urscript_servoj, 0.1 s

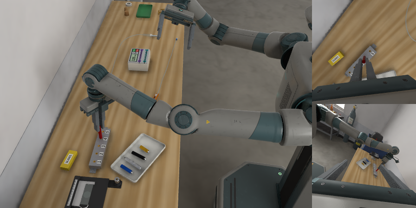R joints 65 41 -25 98 118 -85 126, 594 -154 319, -1 92 -39, 93 15 33, 128. L joints 84 6 -41 32 -136 104 162, 844 190 94, 7 -1 -100, -56 -83 -3, 13. Torso joints 580. Camera 476 1002 1007, 12 -73 -67, -98 -18 1
servoj([1.1333, 0.7078, -0.4371, 1.7055, 2.0666, -1.4869, 2.2011]) # right
rq_move(0) # right
servoj([1.4661, 0.1033, -0.7220, 0.5653, -2.3808, 1.8072, 2.8286]) # left
rq_move(229) # left
set_torso([0.580])

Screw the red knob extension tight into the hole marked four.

servoj([1.4809, 0.0968, -0.7502, 0.5330, -2.3592, 1.7951, 2.6213]) # left
rq_move(236) # left
